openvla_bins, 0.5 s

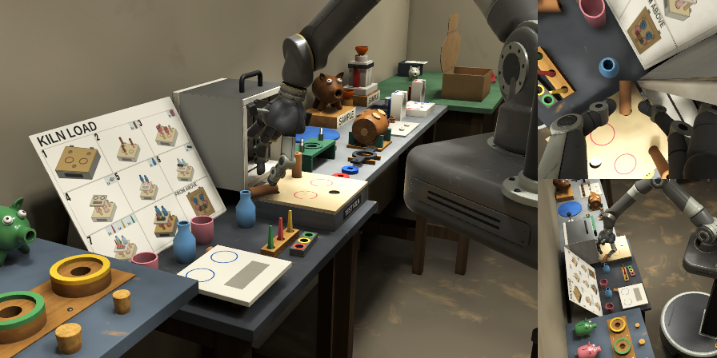R -2 -19 1365, -29 91 30, -46 -41 79, 36, tips 0 -31 176, 30 122 160, 0 29 178, -30 122 160. Base. Camera 534, 0 -95 -32

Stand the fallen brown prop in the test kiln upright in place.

127 148 134 128 125 127 60 128 128 128 128 128 128 128 128 128 128 128 128 128 128 128
